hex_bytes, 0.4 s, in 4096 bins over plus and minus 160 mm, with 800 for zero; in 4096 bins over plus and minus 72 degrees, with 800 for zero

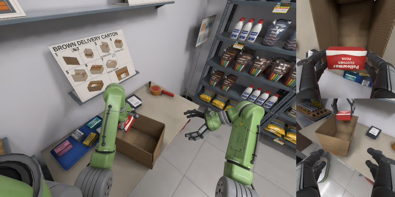R 208 521 359, -77 61 18, 15 -10 98, 110, tips 18 -63 147, 18 63 147, -18 63 147, -18 -63 146. L -121 552 408, 4 98 22, -44 21 -87, 94, tips 18 56 148, 18 -53 147, -18 -53 147, -18 56 147. Base. Camera 791, 0 68 73, 100 0 0

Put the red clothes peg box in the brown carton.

7FE80680280080080022B8008008008008008008008008008008008008368D0C576DC85E80660C800800800800800800800800800800800800800800800
